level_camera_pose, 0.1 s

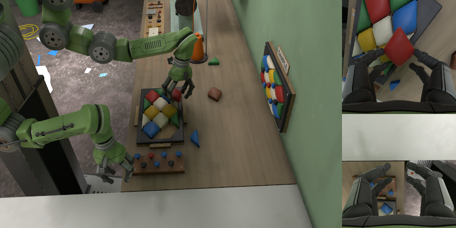R -221 834 624, 10 100 -2, -100 10 0, 34, tips 18 -25 146, 18 25 147, -18 25 147, -18 -25 147. L -28 842 1025, -16 98 -6, 85 17 49, 60, tips 18 38 147, 18 -38 147, -18 -33 146, -18 33 146. Base. Camera 1704, -4 68 73, 100 6 0
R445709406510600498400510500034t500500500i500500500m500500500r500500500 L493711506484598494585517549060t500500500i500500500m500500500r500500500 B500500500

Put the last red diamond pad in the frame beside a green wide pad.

Rm500499499 L489712492487599492593515532046t500495499i500507499m500502499r500499499
